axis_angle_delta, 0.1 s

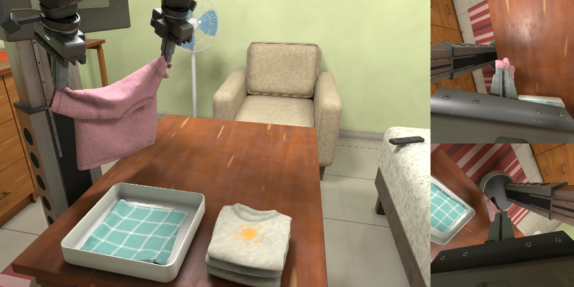R 306 -157 317, -40 0 -92, -92 0 40, 3. L 303 156 319, -41 8 -91, 91 3 -41, 3. Camera 1018 -484 510, -58 69 -44, 77 64 0

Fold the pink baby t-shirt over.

right position: 0.1 0.1 0.0; rotation: 0.07 0.18 0.98 0.3; gripper: 0.1
left position: -0.1 0.1 0.0; rotation: 0.11 0.26 0.96 0.3; gripper: 0.1
